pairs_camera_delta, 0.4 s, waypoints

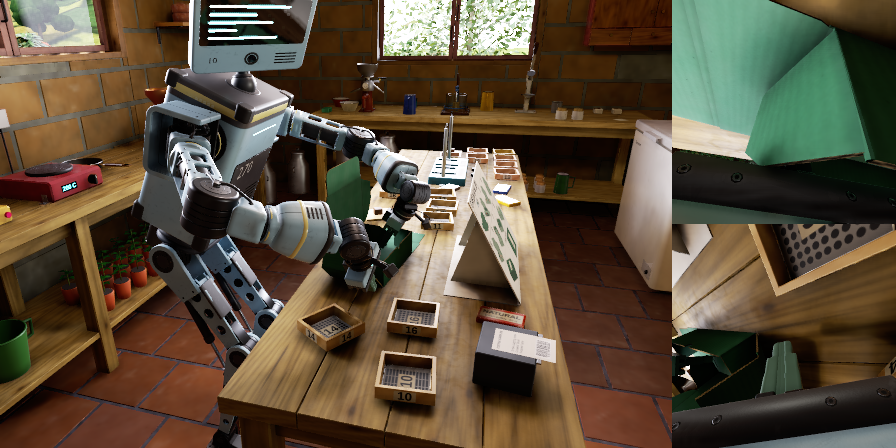R 89 155 1204, 26 59 77, -35 80 -50, 0. L 152 62 1551, -42 76 51, -38 36 -85, 3. Base. Camera 1406, -2 -93 -37

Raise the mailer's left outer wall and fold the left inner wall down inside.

R: position x=-57 y=-5 z=+29 rotation rx=+0.2 ry=-0.2 rz=+0.1 | L: position x=-1 y=+9 z=+3 rotation rx=+0.1 ry=-0.3 rz=+0.5 grip=+2 | base forward=+0 left=+0 turn_left=+0.0
